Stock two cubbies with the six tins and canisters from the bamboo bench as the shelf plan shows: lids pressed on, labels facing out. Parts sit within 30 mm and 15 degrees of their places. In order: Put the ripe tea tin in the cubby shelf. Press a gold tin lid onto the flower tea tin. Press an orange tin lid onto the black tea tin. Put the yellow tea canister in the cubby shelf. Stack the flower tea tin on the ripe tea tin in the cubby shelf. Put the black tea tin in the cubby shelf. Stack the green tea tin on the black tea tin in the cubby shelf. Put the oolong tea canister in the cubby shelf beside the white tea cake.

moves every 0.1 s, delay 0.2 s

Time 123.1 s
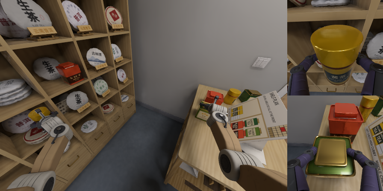C538 R628633387542556571586501449072t500448646i500536646e583600280 L341625350418534545548500588075t500551646i500459646e414608265 E500538

R498499499t500504500i500509500
R498498500t500507500i500503500
Rt500506500
hold
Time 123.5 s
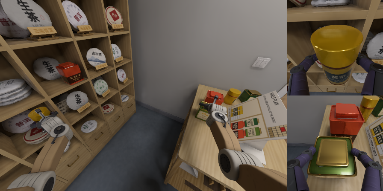C538 R627633387542556571586501449083t500448646i500547646e583600280 L341625350418534545548500588075t500551646i500459646e414608265 E500538

hold
hold
R500499499
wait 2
R500498498
hold
R500498498
R499493497
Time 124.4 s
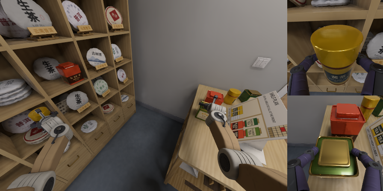C538 R626633387542556571586501449078t500452646i500547646e583599281 L341625350418534545548500588075t500551646i500459646e414608265 E500538

R497486494
R495478490501500499500
R493473486502500498500t500493500i500507500
R489473481505501496500t500481500i500519500
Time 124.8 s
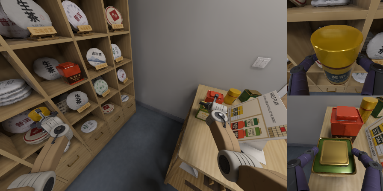C538 R625628385543555572586500449078t500452646i500547646e582601278 L341625350418534545548500588075t500551646i500459646e414608265 E500538

R485478476509501495500t500479501i500523500
R483488473512501493500i500519500e495520468
R483495471513501491500t500493501
R485499474512501491500t500494499
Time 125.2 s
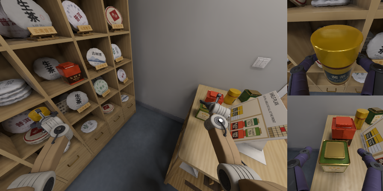C538 R618619375547541578585500448123t500431647i500571647e580609268 L341625350418534545548500588075t500551646i500459646e414608265 E500538

R488500479510501493500
R492500487507500496500t500498499
R496500493504500498500
Rt500501500
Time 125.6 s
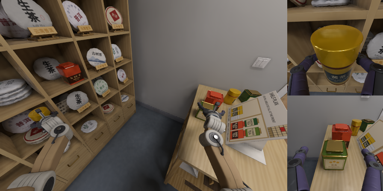C538 R614618368550527582585500448126t500426646i500572647e577614256 L341625351418534545548500588075t500551646i500459646e414608266 E500538

R501499498
R501499498
hold
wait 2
R501499499
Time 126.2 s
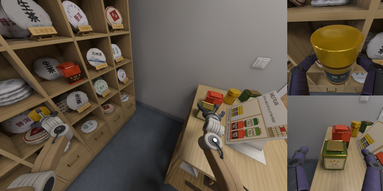C538 R613619367551526582585500447126t500427646i500572647e577614255 L341625351418534545548500588075t500551646i500459646e414608265 E500538

hold
R501499499
hold
R501499499
hold
R502501501
R504504503
R506510507
R509517512
R512523516501499500500
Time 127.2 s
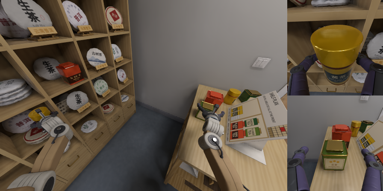C538 R614620369551526582585500447126t500427646i500572647e578614256 L341625351418534545548500588075t500551646i500459646e414608265 E500538

R514527519
R514528518500499500500
R512526516
R509521512
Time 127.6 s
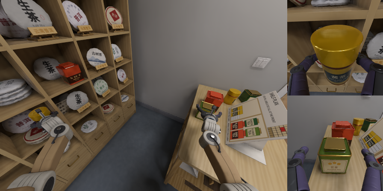C538 R620631377551525583585500448126t500427646i500572647e580611264 L341625351418534545548500588075t500551646i500459646e414608265 E500538

R507517509
R505513506
R503510504
R502506502
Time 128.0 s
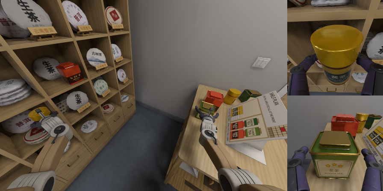C538 R623641382550525583586500448126t500427646i500572647e580607271 L341625350418534545548500588075t500551646i500459646e414608265 E500538

R501502500
R501500499
hold
hold
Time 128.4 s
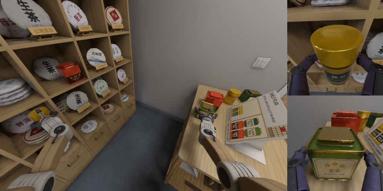C538 R624644384550525583586500448126t500427646i500572647e580605273 L341625350418534545548500588075t500551646i500459646e414608265 E500538

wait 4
R500498498
hold
hold
hold
Rt500506500i500495500
hold
hold
Rt500503500i500496500
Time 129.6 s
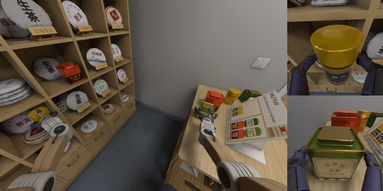C538 R624644384550525583586500448120t500432646i500568647e580605273 L341625350418534545548500588075t500551646i500459646e414608265 E500538

Rt500503500i500496500
Ri500496500
Rt500503500i500496500
Rt500503500i500496500
Ri500496500
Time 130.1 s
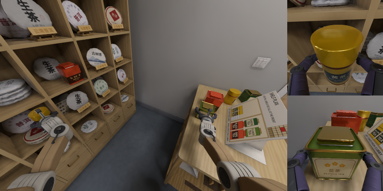C538 R624644384550525583586500448110t500436646i500563647e580605273 L341625350418534545548500588075t500551646i500459646e414608265 E500538

Rt500503500i500496500
Rt500503500i500496500
Rt500503500i500496500
Rt500503500i500501500
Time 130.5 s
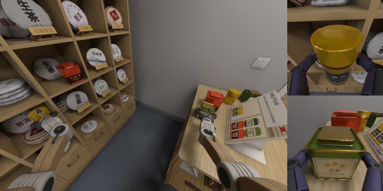C538 R624644384550525583586500448101t500441646i500558647e580605273 L341625350418534545548500588075t500551646i500459646e414608265 E500538

Rt500508501i500485501
Rt500520501i500467499
Rt500530500i500453495
R501496498t500530499 L504497498500501500500
R500494498t500532498i500454493 L510497497500502500500
R500488498 L520496495500505500500
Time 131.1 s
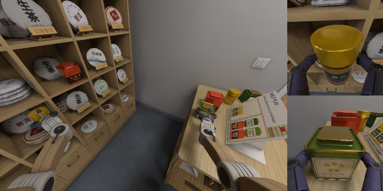C538 R624643383550526583586500448096t500442647i500555647e580606273 L342625350418534546549500587075t500551646i500459646e414608265 E500538

R500480498 L531495493500508500500
R498471498500499500500 L540494491501510500500
R494464497500498500500e506505491 L548493489501512500500e510512472
R487462495501496499500 L552493489500513500500e510510471
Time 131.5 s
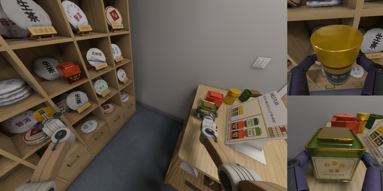C538 R623634383549526583586500449096t500443646i500556647e581608270 L357624348425534556560500580075t500551646i500459646e418612256 E500538

R478464493501493500500 L553494490500514501500e512508473
R469466491501491500500 L553494490500514501500e513507474
R461469490501488499500 L553494489500514500500e512506476
R455471489501486499500 L552493489501514500500e512504478
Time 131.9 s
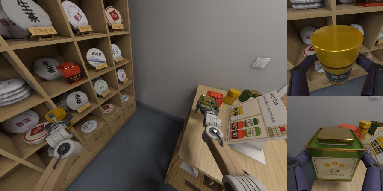C538 R614621381541526587590500457096t500443646i500556647e582611263 L377622345436534569573500568075t500551646i500459646e422616244 E500538

R454472488500486500500 L553493490501514500500e513503479
R455473489500486500500 L553493490500514500500e513501481
R454473489501486500500 L553493490500514500500e513500482
R454473489501486500500 L551493491500513500500e512500484
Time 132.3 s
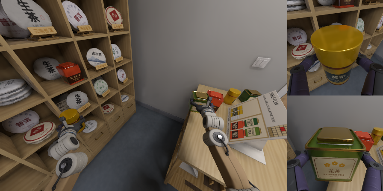C538 R594610376523526594597499477096t500443646i500556647e582613256 L401619341452534581586500551075t500551646i500459646e428618234 E500538

R452472489500485500500 L550494491500513500500e512500486
R454472489500486500500 L541495492501511500500e509500488
R453472489501485500500 L533495494501509500500
R454473489501485500500 L520496496500506500500
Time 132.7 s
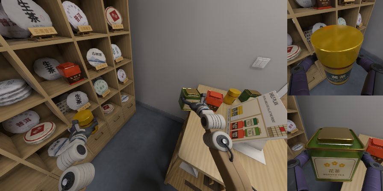C538 R573599372503526596600500497096t500443646i500556647e580614255 L422617337467534588594500535075t500551646i500459646e434617227 E500538

R453472489500486500500 L510498497500503500500
R455473489500486500500 L504498498
R459476491501487500500e493494515 L501498499500501500500
R466480492501489501500e493494515
